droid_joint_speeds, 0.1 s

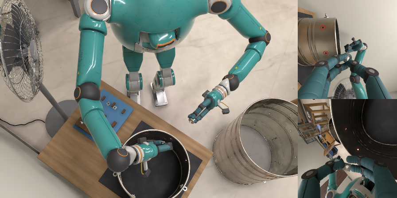R joints 88 33 -21 56 95 -103 135, 589 -49 239, -24 70 -67, -20 -71 -68, 6, tips 0 -14 129, 12 6 130, -12 13 131. L joints 30 53 -23 123 -72 8 -61, 494 82 217, 57 -82 10, -14 2 99, 0, tips 0 4 145, 12 -9 147, -12 -3 145. Torso joints 420. Base. Camera 782 -178 1253, -35 9 -93, 15 99 4

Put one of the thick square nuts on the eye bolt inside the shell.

[-0.33, -0.01, 0.18, 0.07, 0.22, 0.08, 0.27, 0.98, 0.000, 0.000, 0.000, 0.000, 0.000, 0.000, 0.000, 0.000, 0.000, 0.84, 0.58, -1.61, 0.21, 1.32, -1.60, -0.59, 1.00, 0.000, 0.000, 0.000, 0.000, 0.000, 0.000, 0.000, 0.000, 0.000, -0.007, 0.000, 0.000, 0.00]
